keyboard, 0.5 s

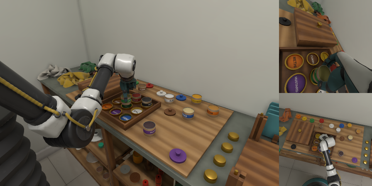R -80 373 699, 0 100 0, -5 0 100, 43, tips 15 14 124, 24 72 125, 6 72 126, -10 43 56, -22 41 51. Base. Camera 456, -2 45 89, 100 3 0

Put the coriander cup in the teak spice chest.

> f2 w1 x15 thumb 1 1 1
